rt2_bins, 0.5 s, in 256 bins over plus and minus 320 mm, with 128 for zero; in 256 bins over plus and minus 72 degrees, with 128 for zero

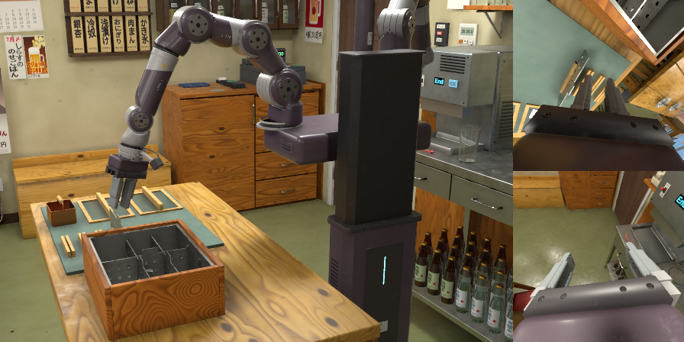R 371 -446 1180, 84 -22 -50, -11 -96 24, 94. L 60 648 970, -1 29 -96, -42 87 26, 26. Base. Camera -1387 914 1464, 88 -40 -28, -41 -91 0

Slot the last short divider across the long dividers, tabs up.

0 128 128 128 128 128 128 0 154 124 120 102 129 92 184 128 128 128
